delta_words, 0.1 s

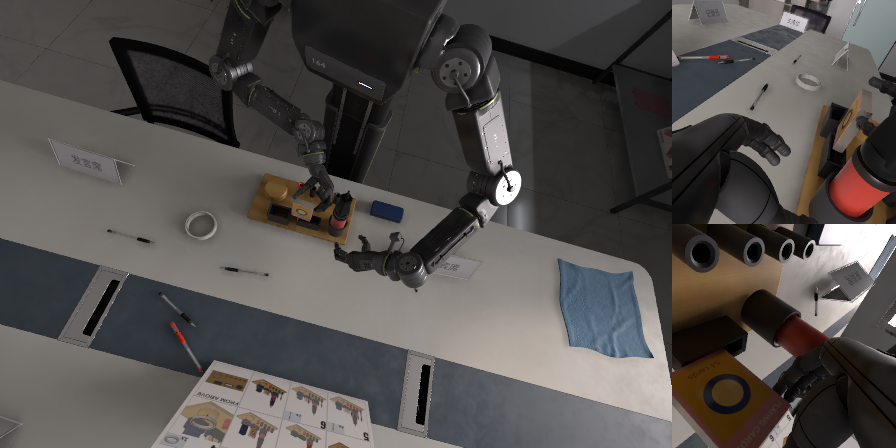R 40 798 395, -38 37 -85, 91 34 -25, 61, tips 4 -16 100, 18 56 105, 4 60 105, -9 36 47, -19 35 42. L 150 819 296, -21 62 76, 91 -15 37, 58, tips 13 -4 105, 20 -75 105, 5 -75 105, -8 -33 55, -18 -33 50. Base. Camera 935, 12 91 39, 99 -14 0

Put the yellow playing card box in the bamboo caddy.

R right 0 open 4t500500501i500506500m500506500r500500500l500500500 L right 0 open 1t500500500i500500500m500500500r500499501l500500500
